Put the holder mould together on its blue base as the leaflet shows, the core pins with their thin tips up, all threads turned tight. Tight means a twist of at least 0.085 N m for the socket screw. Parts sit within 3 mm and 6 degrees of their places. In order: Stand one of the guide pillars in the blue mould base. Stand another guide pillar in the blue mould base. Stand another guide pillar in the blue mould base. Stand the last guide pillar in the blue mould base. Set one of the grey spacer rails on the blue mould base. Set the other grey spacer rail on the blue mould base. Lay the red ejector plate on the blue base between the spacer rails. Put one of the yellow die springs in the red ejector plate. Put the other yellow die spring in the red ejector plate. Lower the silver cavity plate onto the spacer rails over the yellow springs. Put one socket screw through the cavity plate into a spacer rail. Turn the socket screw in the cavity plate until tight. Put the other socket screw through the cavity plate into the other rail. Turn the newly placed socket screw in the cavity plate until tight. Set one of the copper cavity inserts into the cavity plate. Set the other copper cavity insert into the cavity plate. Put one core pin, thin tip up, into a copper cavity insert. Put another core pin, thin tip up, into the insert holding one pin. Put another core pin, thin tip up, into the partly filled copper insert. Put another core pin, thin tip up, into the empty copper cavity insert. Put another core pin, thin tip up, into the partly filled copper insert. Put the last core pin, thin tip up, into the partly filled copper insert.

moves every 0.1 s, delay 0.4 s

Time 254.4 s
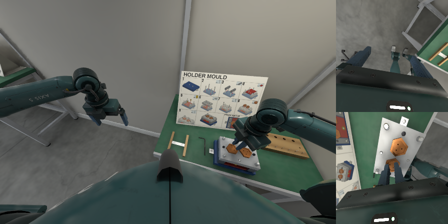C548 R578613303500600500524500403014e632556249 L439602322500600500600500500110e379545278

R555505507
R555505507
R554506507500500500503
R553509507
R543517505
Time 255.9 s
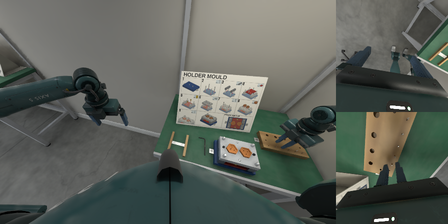C548 R635626310499600500525500403020e635545240 L439602323500600500600500500110e379545278

R500501500
hold
hold
R500499500500500500480
hold
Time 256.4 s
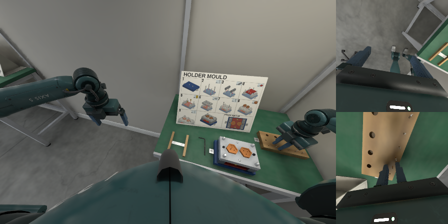C548 R635631311501600500524500403020e634548241 L439602322500600500600500500110e379545278

hold
hold
hold
hold
R500487500
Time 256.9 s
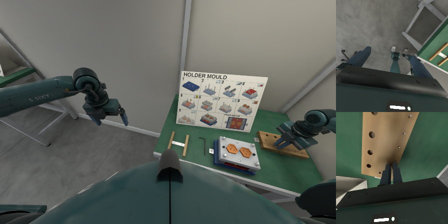C548 R635631310501600500524500403002e634548241 L439602323500600500600500499110e379545278

R497473500
R483467497
R466469494
R455472493
R451475492500500501500
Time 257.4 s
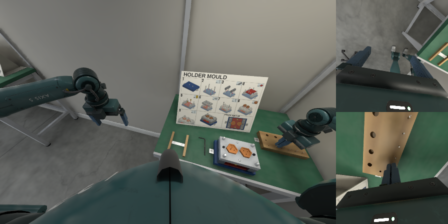C548 R634625311501600500524500403002e635545240 L439602322500600500600500500110e379545278

R448480491
R447485491
R445491492
R444496492
R444501492
